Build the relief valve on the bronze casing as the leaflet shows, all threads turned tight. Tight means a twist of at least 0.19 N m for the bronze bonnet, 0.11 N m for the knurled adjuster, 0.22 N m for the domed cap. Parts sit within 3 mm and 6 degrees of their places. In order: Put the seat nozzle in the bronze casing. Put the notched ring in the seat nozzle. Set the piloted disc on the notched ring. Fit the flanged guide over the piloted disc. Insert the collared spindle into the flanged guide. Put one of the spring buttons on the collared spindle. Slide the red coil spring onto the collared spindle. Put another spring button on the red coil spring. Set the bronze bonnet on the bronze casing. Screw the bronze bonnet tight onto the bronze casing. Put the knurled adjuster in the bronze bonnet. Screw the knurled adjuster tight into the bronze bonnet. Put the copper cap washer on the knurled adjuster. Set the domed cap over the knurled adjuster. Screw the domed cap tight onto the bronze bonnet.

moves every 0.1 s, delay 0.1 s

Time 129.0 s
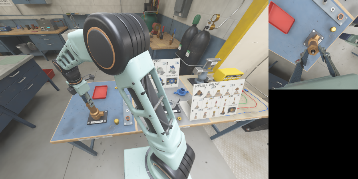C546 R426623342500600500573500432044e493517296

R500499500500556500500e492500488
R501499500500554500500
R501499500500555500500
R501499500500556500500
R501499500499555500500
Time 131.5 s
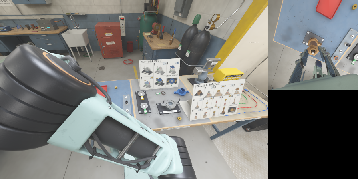C546 R426623342500600500569500572044e472524272

hold
R500498500500504500517
hold
hold
hold
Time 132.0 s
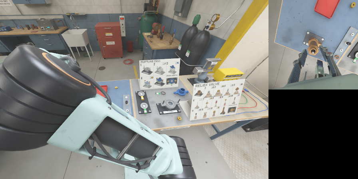C545 R426622342500600500571500570061e472524272

hold
hold
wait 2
R500502500
hold
R500502499
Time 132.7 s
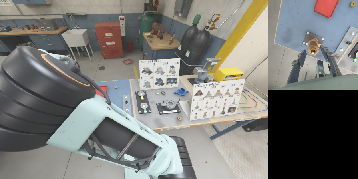C546 R426623342500600500572500570061e472525272

hold
R500500500
hold
R500495500
R500485500
R500478500500497500500
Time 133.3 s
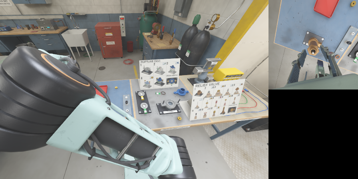C546 R426621341500600500572500570061e473524272

R500476500500490500500
R504478500500482500500
R513483501500474500500
R524491504500467500488
R534499509500461500500
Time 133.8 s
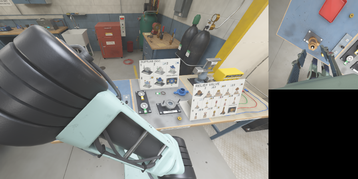C545 R430610342500600500546500589061e482518273

R539509513500458499500
R539519518500457499500
R537526521500457500500
R536529522500456500500e506500519
R536530522500455500500
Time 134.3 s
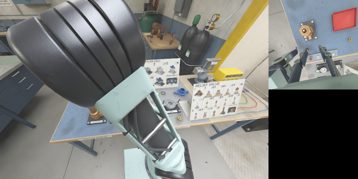C546 R450619350500600500469500595049e490514281

R534531521500456500500
R534530521501457500500
R535531522501456500500
R534531522500456500500
R532530521500456500500
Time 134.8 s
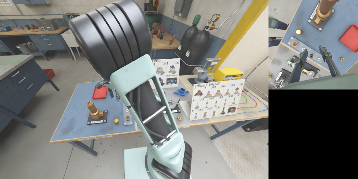C545 R469636362500600500409500542049e494517296

R530528519501460500500
R526524516501466500500
R520518512500474500500
R514512509500483500500
R509508505501490500500
